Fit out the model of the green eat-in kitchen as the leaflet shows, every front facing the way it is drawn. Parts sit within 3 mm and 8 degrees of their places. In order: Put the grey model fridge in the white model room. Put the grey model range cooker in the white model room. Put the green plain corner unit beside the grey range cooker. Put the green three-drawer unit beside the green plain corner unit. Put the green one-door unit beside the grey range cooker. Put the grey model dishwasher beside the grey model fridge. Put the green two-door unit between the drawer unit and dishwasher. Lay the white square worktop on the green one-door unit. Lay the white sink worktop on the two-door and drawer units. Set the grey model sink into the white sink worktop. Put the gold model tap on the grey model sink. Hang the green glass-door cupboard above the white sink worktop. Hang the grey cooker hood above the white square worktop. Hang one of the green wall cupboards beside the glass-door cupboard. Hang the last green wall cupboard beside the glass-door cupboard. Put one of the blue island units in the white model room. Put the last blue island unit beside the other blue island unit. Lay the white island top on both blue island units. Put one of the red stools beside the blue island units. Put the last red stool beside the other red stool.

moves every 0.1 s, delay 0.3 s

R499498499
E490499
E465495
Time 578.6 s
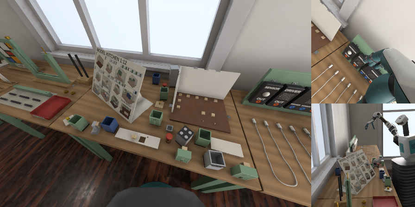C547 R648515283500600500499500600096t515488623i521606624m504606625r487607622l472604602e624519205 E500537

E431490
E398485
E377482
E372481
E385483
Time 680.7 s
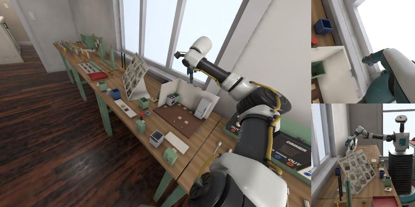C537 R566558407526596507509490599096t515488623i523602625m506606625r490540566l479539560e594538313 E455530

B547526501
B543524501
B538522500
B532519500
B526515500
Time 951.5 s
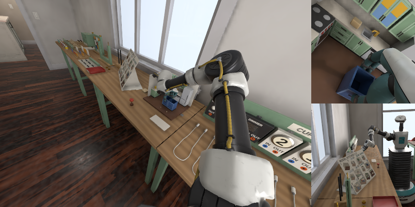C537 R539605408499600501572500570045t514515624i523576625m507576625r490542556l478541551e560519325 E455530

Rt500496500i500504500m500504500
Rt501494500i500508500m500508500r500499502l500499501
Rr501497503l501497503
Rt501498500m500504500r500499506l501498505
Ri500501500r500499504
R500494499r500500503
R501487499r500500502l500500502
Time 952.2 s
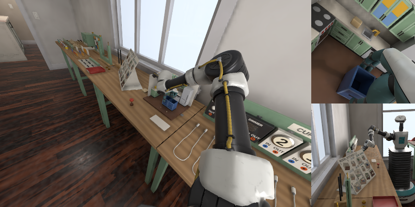C537 R539605407499600501572500570060t515509624i523584625m507584625r490540559l478539553e560519325 E455530

R501479498r500500502
R501474496r500500502l500500502
R501477496r500500502
Rr500500502l501500502
R500495498
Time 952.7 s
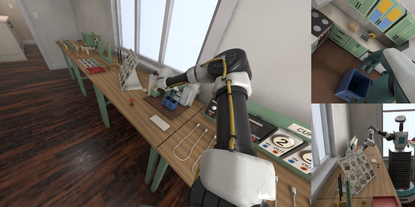C537 R539600407499600502572500570060t515509624i523584625m507585625r490540564l478539557e561518324 E455530

hold
hold
hold
hold
R497498487t500493500i500507500m500507500
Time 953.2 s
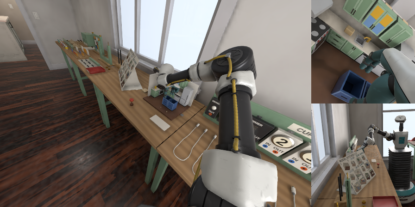C537 R539596407499600501572500570060t515509624i523584625m507585625r490540566l479539559e562516322 E455530

R493498474
R490497462
R488494457
R487492452499500500500
R486491448
R485493446499501499500
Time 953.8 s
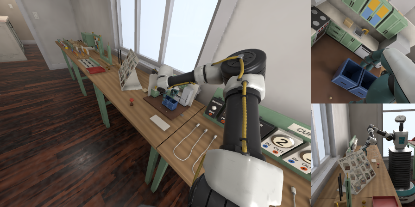C537 R536596397499600502572500570073t515503624i524591626m507591625r490540566l479539559e568517320 E455530

R484495445
R484502447
R485511451498500500500
R488523465
R491531479
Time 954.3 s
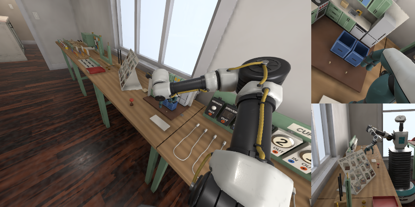C537 R529593373500600502572499569074t515502624i523591626m507591625r490540566l479539559e579519316 E455530

R494530491
R496524496
R498512498
R499504498
hold
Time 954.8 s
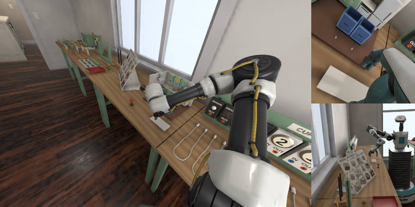C537 R525605361500600500572500569074t515502624i523591626m507591625r490540566l479539559e576519318 E455530

hold
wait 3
R499498499
R498498499
hold
hold
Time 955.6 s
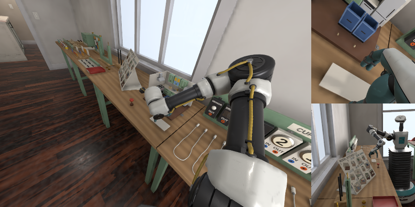C537 R525608361500600500572500569074t515502624i523591626m507591625r490540566l479539559e574519319 E455530

hold
R501508499500499500500
R501517500500497500500
R501522500
R501520500
R500516499
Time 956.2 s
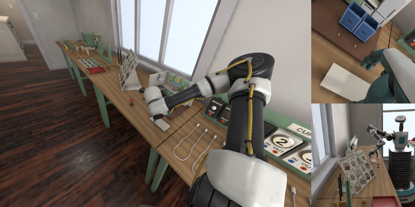C537 R524609361500600500572500570074t515502624i524591626m507592625r490540566l479539559e573518320 E455530

R500512498
hold
R500501498
hold
hold
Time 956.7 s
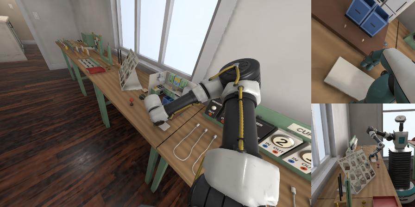C537 R525618361500600500570500571074t515502624i524591626m507592625r490540566l479539559e571523322 E455530

Rt500506500i500496500m500495500
hold
Rt500506500i500496500m500495500
Rt500505500i500496500m500495500
Rt500505500i500495500m500495500
Rt500504500i500495500m500495500
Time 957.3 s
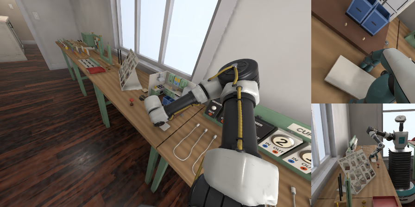C537 R525619361500600500570500571065t515507624i523588625m507587625r490540566l479539559e571523323 E455530

Rt500504500i500495500m500495500
Rt500499500i500495500m499500500
Rt500503500i500499500m500499500
Rt500509500i500498500m500497499r500500499l500500499
Rt500514499i500496500m500494499r500500497l500500497
Rt501514499m500493499l501500497
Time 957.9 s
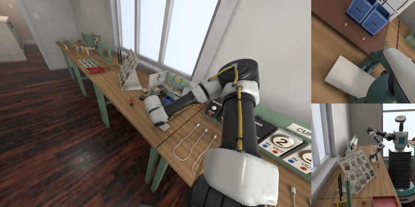C537 R525619361500600500570500571056t515510624i524581626m506582626r490540566l479539559e571523323 E455530

R500494499i499493499m500492498r500500497
R500486500r500500497l501501497
R500479500t501513498
R501475501r500500497l500500498
R501478501t500514498r500501497l500500498
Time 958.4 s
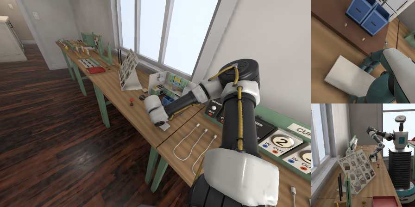C537 R525618361500600500570500571053t515513625i523581625m507581625r490540562l479539556e571523323 E455530

hold
R500495499
Rr499501498l500501499
hold
R500497500
